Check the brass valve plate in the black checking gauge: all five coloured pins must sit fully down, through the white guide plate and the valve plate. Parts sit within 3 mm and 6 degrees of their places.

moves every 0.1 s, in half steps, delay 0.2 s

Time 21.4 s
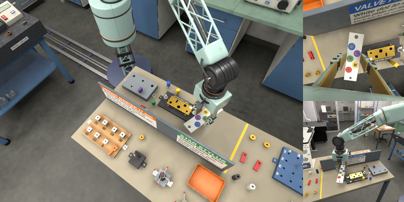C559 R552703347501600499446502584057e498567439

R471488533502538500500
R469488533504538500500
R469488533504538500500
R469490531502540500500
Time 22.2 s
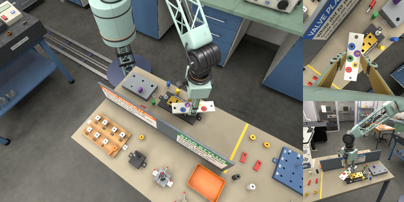C559 R539699360501600499501501600057e491549446

R469492533502538500500
R471492531504538502500
R469496533504540502500
R471502531502538500500
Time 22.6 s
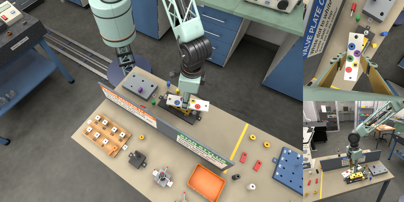C559 R533698367501600499529501596057e488541449

R473510529500534500500
R479524521502524500500
R488536511502514502500
R496538504
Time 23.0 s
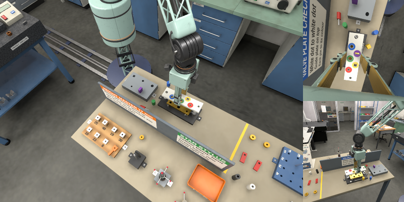C559 R526700373501600499554500584057e484536451

R500532502
R500516502500500500500
R500502500
hold
